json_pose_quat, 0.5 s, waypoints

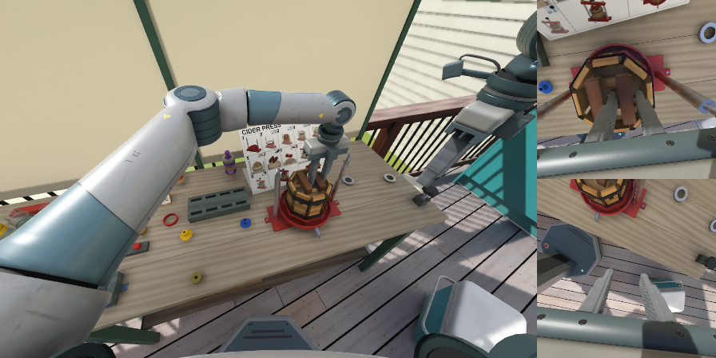R 417 -382 375, 0 1 -100, 50 -87 0, 49. L 576 -187 200, 0 0 -100, 26 -97 0, 34. Base. Head -1 46. Camera 136 -5 664, 69 -1 -72, -2 -100 0
{"right": {"position": [0.417, -0.382, 0.375], "rotation": [0.002, -0.966, -0.258, -0.001], "gripper": 0.049}, "left": {"position": [0.576, -0.187, 0.200], "rotation": [0.001, 0.991, 0.132, 0.001], "gripper": 0.034}, "base": [0.000, 0.000, 0.000], "head": [-0.019, 0.804]}

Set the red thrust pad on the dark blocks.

{"left": {"position": [0.577, -0.187, 0.286]}}
